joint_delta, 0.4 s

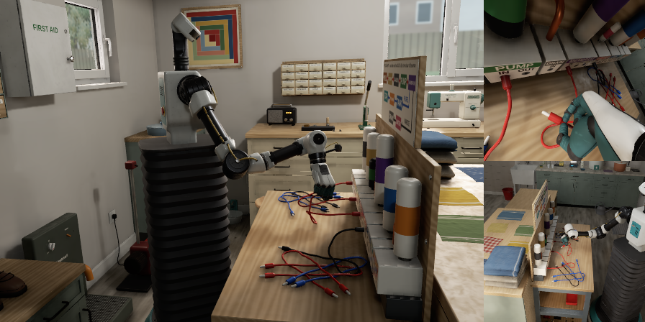R joints 14 31 92 10 -106 80, 406 -466 104, -9 29 -95, 6 -95 -29, 0, tips 18 37 106, 19 52 108, 6 45 62, -10 43 56, -22 42 51. Torso joints 425. Base. Camera -334 -1757 593, 31 93 -22, 95 -32 -4

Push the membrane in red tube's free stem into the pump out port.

R528402417297604734500t501516491i503485489m500500500r500500500l501500499 B500500500
